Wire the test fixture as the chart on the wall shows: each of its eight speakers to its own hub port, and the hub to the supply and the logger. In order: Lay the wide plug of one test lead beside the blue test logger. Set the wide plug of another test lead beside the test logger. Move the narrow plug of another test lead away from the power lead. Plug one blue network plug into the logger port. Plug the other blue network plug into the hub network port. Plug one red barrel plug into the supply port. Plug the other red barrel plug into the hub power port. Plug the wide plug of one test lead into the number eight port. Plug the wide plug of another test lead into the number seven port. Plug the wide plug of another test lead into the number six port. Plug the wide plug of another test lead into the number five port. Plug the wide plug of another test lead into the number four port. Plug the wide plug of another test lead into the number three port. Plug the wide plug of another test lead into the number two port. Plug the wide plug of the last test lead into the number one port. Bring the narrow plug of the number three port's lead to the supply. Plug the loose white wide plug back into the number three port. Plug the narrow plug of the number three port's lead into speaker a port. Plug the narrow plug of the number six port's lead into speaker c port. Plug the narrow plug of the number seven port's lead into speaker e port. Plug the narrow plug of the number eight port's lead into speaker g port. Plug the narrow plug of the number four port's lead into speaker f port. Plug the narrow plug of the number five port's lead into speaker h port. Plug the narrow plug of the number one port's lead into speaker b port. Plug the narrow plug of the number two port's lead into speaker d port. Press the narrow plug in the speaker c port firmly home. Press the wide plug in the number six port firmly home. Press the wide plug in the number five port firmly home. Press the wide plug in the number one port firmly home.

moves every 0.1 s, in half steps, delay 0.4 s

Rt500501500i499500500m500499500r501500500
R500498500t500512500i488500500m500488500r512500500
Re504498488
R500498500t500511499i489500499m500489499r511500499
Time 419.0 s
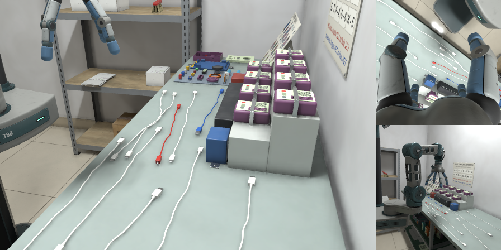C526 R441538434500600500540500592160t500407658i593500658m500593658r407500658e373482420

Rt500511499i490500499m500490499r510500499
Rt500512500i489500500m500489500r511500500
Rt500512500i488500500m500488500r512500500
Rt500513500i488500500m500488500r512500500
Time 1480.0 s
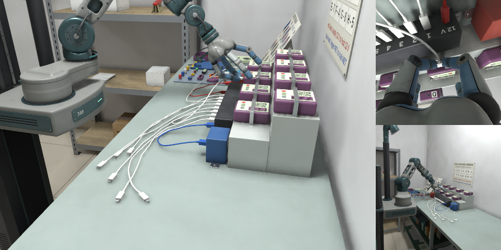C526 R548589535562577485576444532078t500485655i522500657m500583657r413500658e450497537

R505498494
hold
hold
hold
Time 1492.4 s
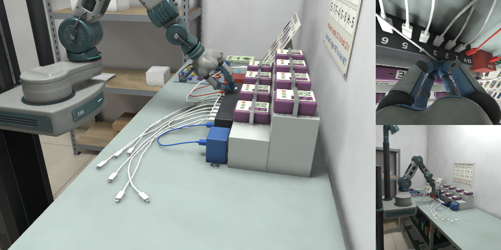C526 R536595525567574509539455580000t500491660i510500661m500510661r489500661e447491521

R498502495
R499502497500502500500
R500502500
hold
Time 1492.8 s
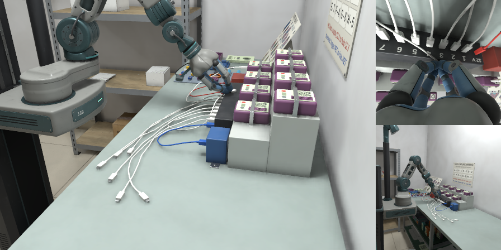C526 R534595521567574496553455572000t500491660i510500660m500510661r489500660e444491525

hold
hold
Rt500513493i482500490m500482490r519500490
Rt500504495i492500493m500492493r509500493
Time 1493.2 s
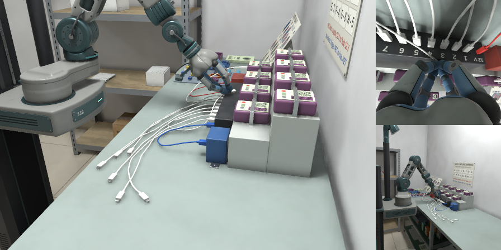C526 R533595521567574495555455570000t500491660i510500660m500510661r489500660e444491526

Rt500492497i505500496m500506496r495500496
Rt500484500i512500497m500512497r489500497
Rt500489500i511500499r490500499
Rt500492500i509500500
Rt500494500i507500501
Rt500494501i505500501
Rt500494502i504500501
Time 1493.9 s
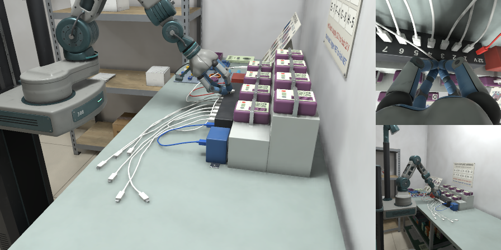C526 R534595521567574495555455570016t500483657i516500657m500517657r483500657e444491526

Rt500494502i501500500
Rt500496501i497500499m500498499r504500498
Rt500501500i492500497m500493497r508500496
Rt500505498i488500495m500488495r513500494
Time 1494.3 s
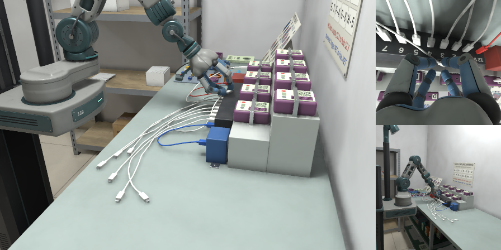C526 R534595521567574495555455571024t500479656i524500657m500522657r478500658e444491526

Rt500507498i487500494m500487494r513500494
R500496500t500496503i505500503m500506503r492500503
R500490500t500494503
R503484499500500504500
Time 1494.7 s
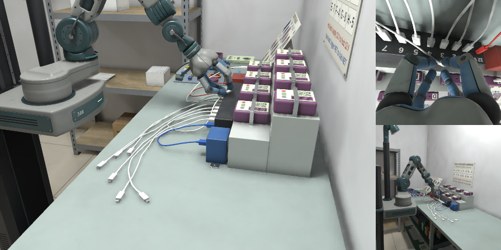C526 R533595521567574495555455571019t500480655i520500656m500518656r483500655e444491526

R507478499501498507500
R513470500502498514500i501500500
R516466499503496524500m500501500
R519464498503496529500
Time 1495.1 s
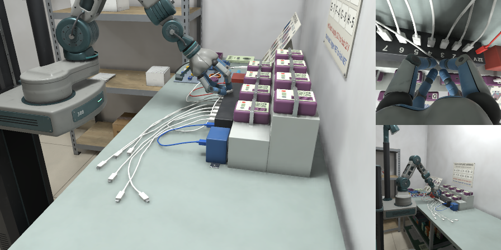C526 R533595521567574495555455571020t500479657i519500656m500518656r482500656e443491526

R519466498505494530500
R516472499503496524500
R513482497503498517500
R507492499502498510500
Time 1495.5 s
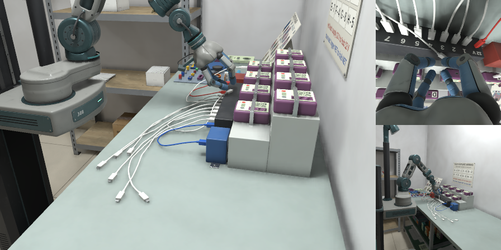C526 R536588521557582497559462571025t500478657i522500657m500522658r478500657e443489524

hold
hold
hold
hold
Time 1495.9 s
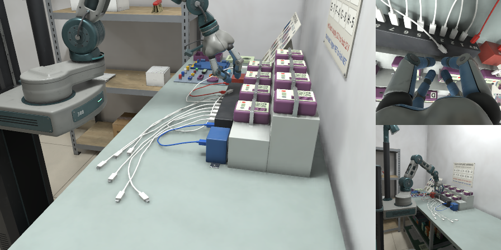C526 R538583521543590500563470572025t500478657i522500657m500522657r478500657e447490522

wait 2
Rt500496500i502500500m500498500r502500500
hold
Ri503500500m500498500r502500500
Ri503500500m500498500r502500500
Rm500498500r502500500
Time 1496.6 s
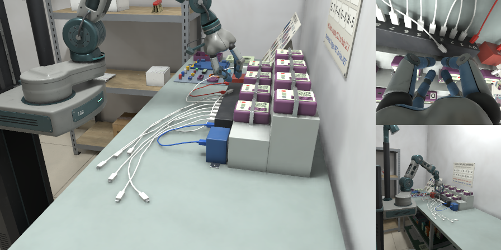C526 R539583521542591501563470572025t500478657i522500657m500522657r478500657e447490522

Rm500498500r502500500
Rm500498500r502500500
Rm500498500r502500500
Rm500498500r502500500
Rm500498500r502500500
Rm500498500r502500500
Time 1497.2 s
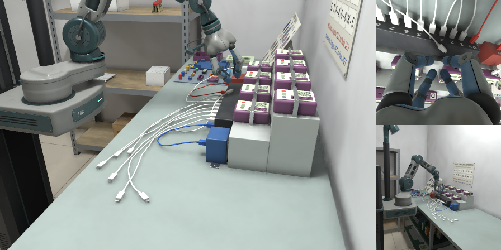C526 R539583521542591501563470572025t500474657i526500657m500518657r482500657e447490522

Rm500498500r502500500
Rm500498500r502500500
R500500500499496502500m500498500r502500500
R499502502500490504500m500498500r502500500
R501506503499480506500m500498500r502500500
R500508504499472511500m500498500r502500500
R502508505498468513500m500497500r502500500
R502510505497466514500m500497499r502500500
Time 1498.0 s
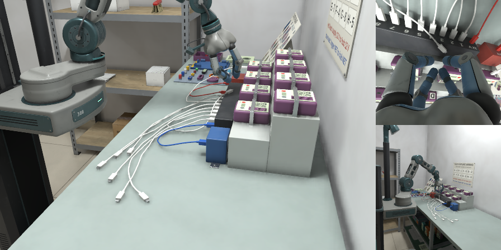C526 R538583521541591502561471574021t500474657i526500657m500514657r486500657e448490521

R502510505497466514500m500496499r503500499
R502510505495466513500m500496498r503500499
R502510505495464513500r504500499
R501510507495464511500e529518497
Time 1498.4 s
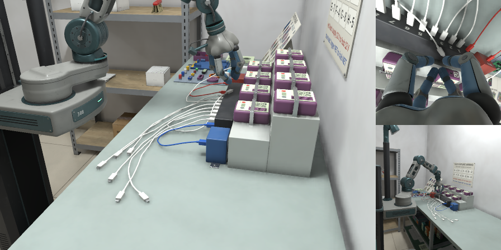C526 R538585522533594508547476585019t500474657i526500657m500512658r488500658e452491519

R502512505495468511500
R499514506495472511500r504500498
R501518503495478506500
R500522500495486504500
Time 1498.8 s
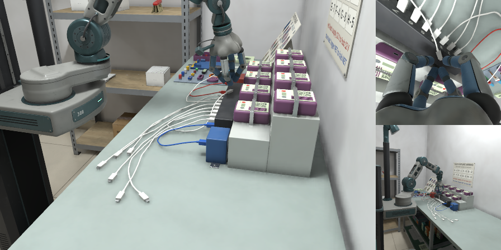C526 R538587523521597511526483595018t500474657i526500657m500511657r489500658e459493517

R499520502
R502518501500498500500
R500516500
R498512499
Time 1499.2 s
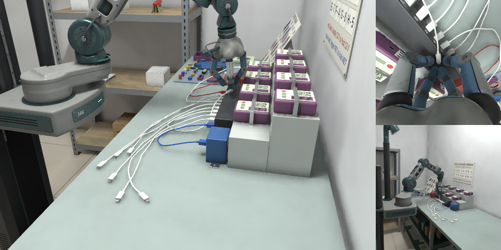C526 R538591524512599510507489599018t500474657i526500657m500511657r489500658e465497517

R500508500
R500506500
hold
hold
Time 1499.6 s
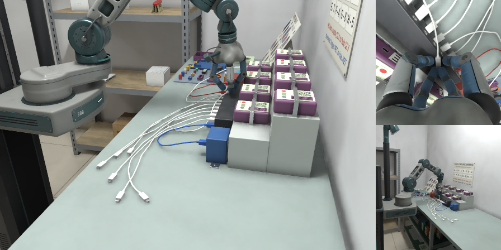C526 R538595524512599510506489599018t500474657i526500657m500511657r489500658e466498517

hold
R498500499500504500500
R498500499500508500500
R497500501500514500500
R497500501500520500500
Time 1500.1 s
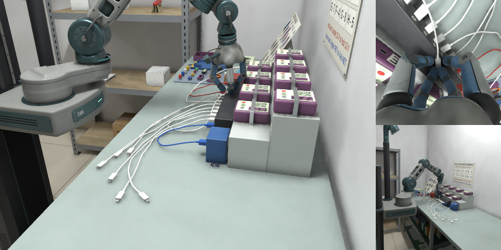C526 R538595524512599510506489599018t500474657i526500657m500511657r489500658e466498517

R496500500499524502500
R496500500499526502500
R496502503500526500500
R496502503500526500500
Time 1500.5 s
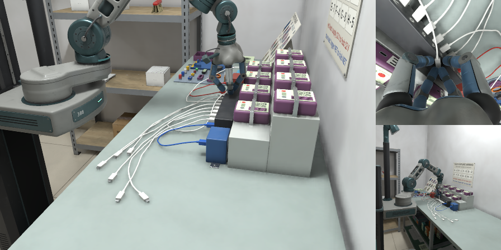C526 R538595524513599510512489599018t500474657i526500657m500511657r489500658e466498517

R495500502500526500500
R496500500499526502500
R495500502499526502500t500501501
R496502503500524500500
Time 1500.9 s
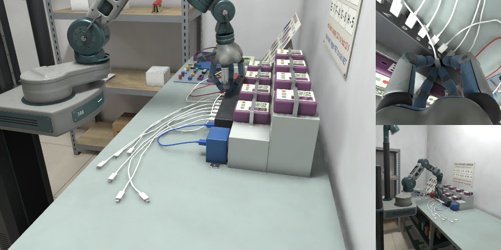C526 R537595525514599507532489594018t500474657i526500657m500511657r489500658e464497519

R497502501500524500500
R497500501500526500500t500500499
R496500503500526500500t500499499
R495500502500526500500t500497499
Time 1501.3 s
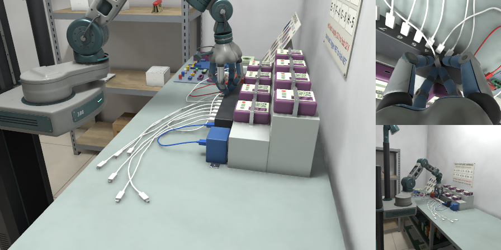C526 R536595525515599504550490586018t500474658i526500657m500511657r489500658e463497521

R497500501499526502500t500498500
R497502501499526502500t500501500
R497502501502524501500
R496502500502522501500
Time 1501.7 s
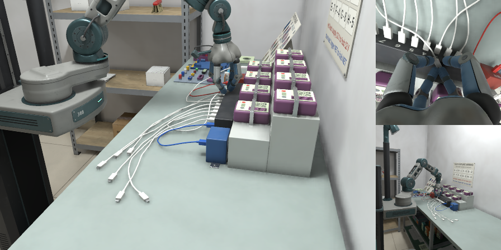C526 R535595525515599501565489575018t500474657i526500657m500511657r489500658e462497522

R497502501500516500500t500502500
R499502502499510502500t500502500
hold
R500502500t500502500
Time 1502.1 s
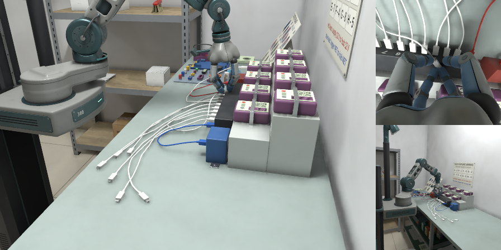C526 R535595525515599499578489562019t500473657i526500657m500511657r489500658e462497523

hold
Rt500501500
Rt500499500
R500502500501496498500e495506504
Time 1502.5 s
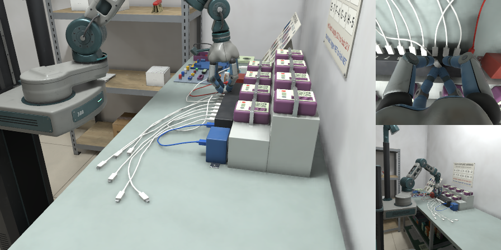C526 R535595525514599497582490556018t500474658i526500657m500511657r489500658e462497524

R503502499501492498500t500498499e496506503
R503502499498488499500t500497499e503502499
R507502499498484499500
R507502499501478498500t500499500
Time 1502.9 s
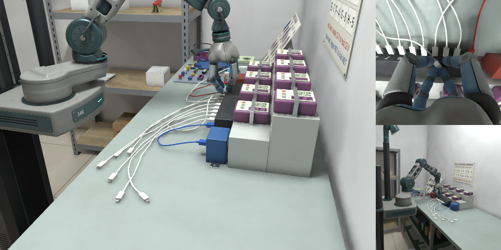C526 R535595525514599497582490557018t500474658i526500657m500511657r489500658e462497524

R507502499501476498500t500501501
R508502497499476497500t500502501
R507502499499476497500
R507500499501476498500t500502500
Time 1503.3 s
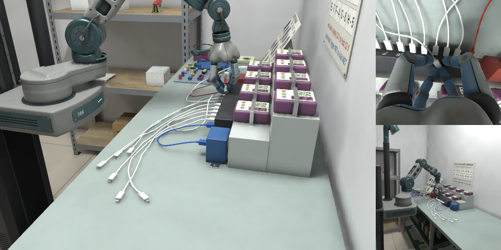C526 R535595525515599498576490564020t500472657i526500657m500511657r489500658e461498524

R508500497501476498500t500502500
R508500497501478498500t500502500
R507500499501480498500
R504502500501484498500t500499500
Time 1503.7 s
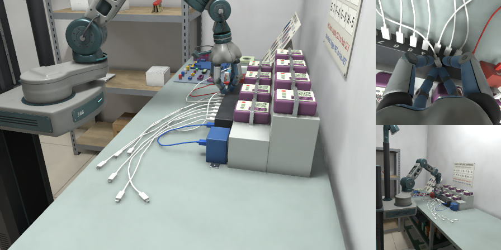C526 R537596525516599502561489578018t500474658i526500657m500511657r489500657e462498522

R503502499500490500500t500497500
R500500500500496500500t500496500
Rt500496500
Rt500496501
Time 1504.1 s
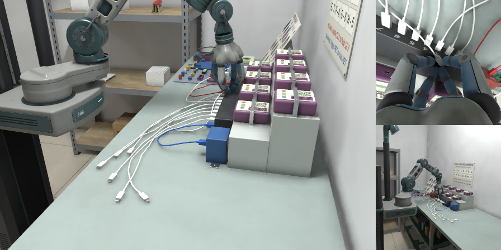C526 R538596525517598504549488586016t500476657i526500657m500511657r489500657e464498520

hold
Rt500499502
Rt500501501
R501500498t500503501
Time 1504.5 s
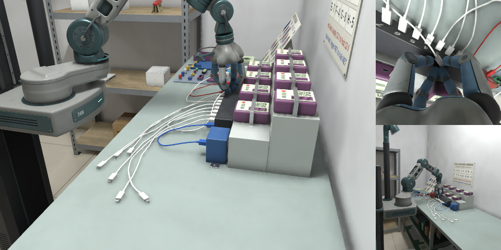C526 R538596525517598505547488587020t500472657i526500657m500511657r489500657e464498520

R502498501t500504500
R502492501t500504499
R500484500501498498500t500501499
R498478499502494496500t500498500
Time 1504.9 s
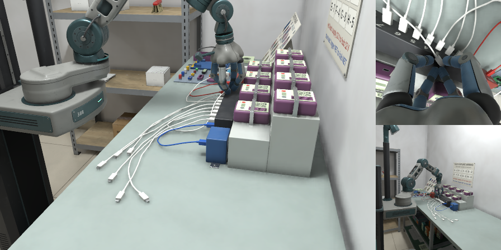C526 R538595525517598505547488587019t500473658i526500657m500511657r489500657e464498520

R496476498503488495500t500497500
R496478500503480490500
R494480499505474487500
R491482500506470488500
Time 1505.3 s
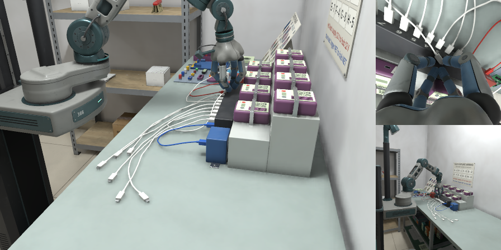C526 R539593525518598506545487588016t500476658i526500657m500511657r489500657e462496520

R492482498509468487500
R493482496509468487500
R493482496509470487500
R494484499510472489500
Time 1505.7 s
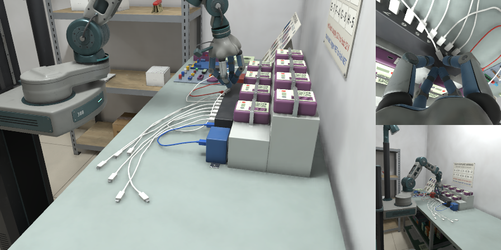C526 R538589525524596511530482593018t500474658i526500657m500511657r489500657e458494518

R496486500509476491500
R496492498507482495500
R498494499505488496500
hold
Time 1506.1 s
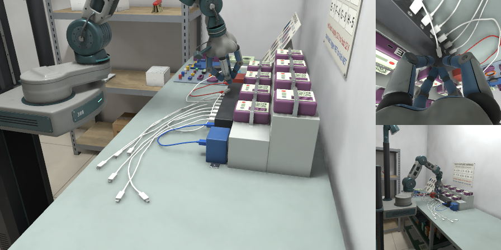C526 R536584525530592525504473596018t500474658i526500657m500511657r489500657e454491513

hold
hold
Rt500504500i496500500m500511500r488500500
hold
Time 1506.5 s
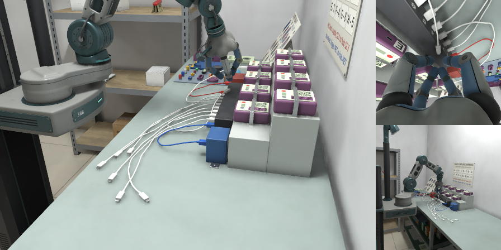C526 R536583525530590530494470595018t500474658i526500657m500511657r489500657e454490511

hold
R498500499500498500500r496500500e500506504
R500500500499496502500
R500500500499494502500m500501500
R501500498500492500500
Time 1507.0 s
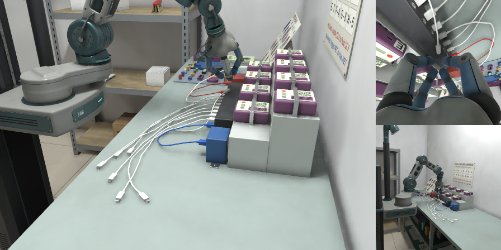C526 R536583525530590531494470595022t500477658i524500657m500518657r482500657e454490511

R501500498500492500500
R500500500500494500500
hold
R500500500
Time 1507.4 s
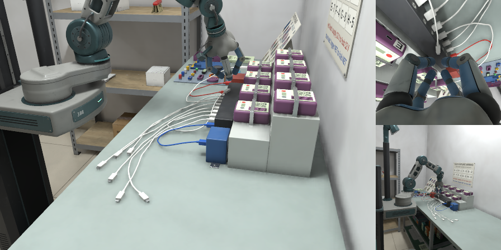C526 R536583525528591531491470595025t500478657i523500657m500522657r478500657e455491510

hold
hold
R499506502498500499500
R499514502496498495500
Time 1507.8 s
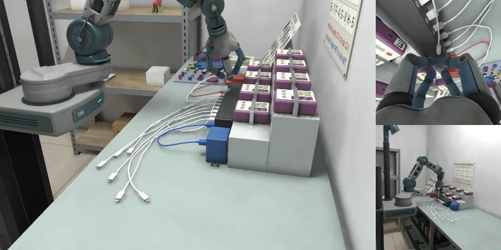C526 R536583525527591532487470595026t500478657i523500657m500522657r478500657e456491510

R499526502493500492500
R501532503493500492500
R499534502495500493500
R500532500494500495500
R500526500
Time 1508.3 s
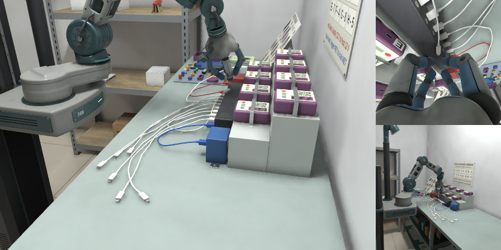C526 R536584525528591531487472595026t500478657i523500657m500522657r478500657e455492511

R499518502
R500510500
R500504500
R500502500
